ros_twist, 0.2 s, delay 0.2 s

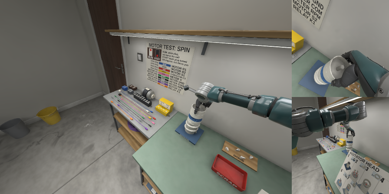R 640 -362 257, 0 -1 -100, 72 -70 1, 84, tips 16 2 125, 21 104 125, 3 98 125, -12 94 122, -27 96 106. Base. Head 0 35. Camera 143 -5 708, 82 0 -58, 0 -100 0

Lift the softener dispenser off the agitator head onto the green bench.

twist: {linear: {x: -0.089, y: 0.121, z: 0.063}, angular: {x: 0.00, y: 0.00, z: 0.00}}
gripper: {position: 0.069}
thumb: {thumb_x: 0.000, thumb_y: 0.000, thumb_z: 0.000}
index: {index_x: 0.000, index_y: 0.000, index_z: 0.000}
middle: {middle_x: 0.000, middle_y: 0.000, middle_z: 0.000}
ring: {ring_x: -0.001, ring_y: 0.029, ring_z: 0.000}
little: {little_x: 0.000, little_y: 0.000, little_z: 0.000}
cmd_vel: {linear: {x: 0.000, y: 0.000}, angular: {z: 0.00}}
head: {pan: 0.00, tilt: 0.00}
